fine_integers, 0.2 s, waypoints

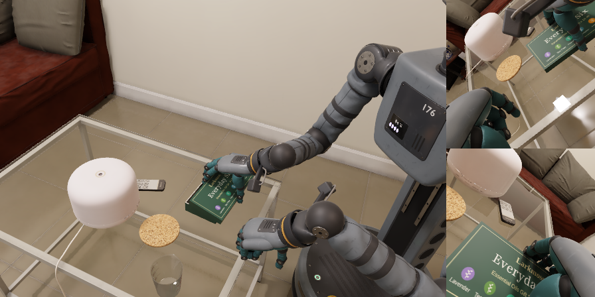R 445 -206 34, 13 -16 -98, 65 -74 20, 94, tips 16 -9 124, 21 100 125, 4 100 126, -13 100 122, -28 96 106. L 456 41 81, 0 0 -100, -66 76 0, 52, tips 15 -1 124, 15 -92 125, 6 -44 74, -10 -40 67, -21 -39 60. Camera 711 427 739, -30 -71 -63, -94 35 4
44456,-20626,3389,27561,10370,978,9374,1555,-869,12382,2094,10002,12506,387,10010,12557,-1274,10025,12153,-2795,9632,10648,45567,4100,8056,10975,-29383,26,5188,1534,-101,12429,1491,-9228,12537,587,-4351,7436,-993,-4016,6660,-2148,-3915,5993

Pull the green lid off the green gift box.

44404,-20523,4345,27652,10393,969,7888,1518,2012,12657,2074,8482,12726,398,9124,12578,-1254,9636,12224,-2799,9623,10665,45555,4089,8066,10973,-29383,22,5204,1529,-99,12425,1467,-9265,12512,587,-4348,7368,-1009,-4040,6594,-2128,-3915,6005
